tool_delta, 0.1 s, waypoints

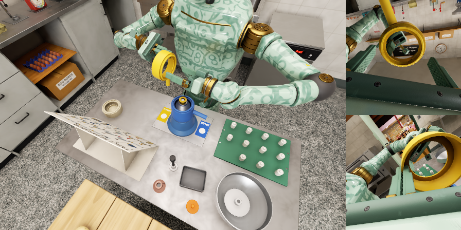R -30 385 566, 81 0 -59, -55 36 -75, 2. L 4 404 477, -81 0 59, -54 -41 -74, 106. Base. Camera 758, -3 82 57, 100 4 0

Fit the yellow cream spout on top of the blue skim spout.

R499500500500500500498 L502497520 B500501500
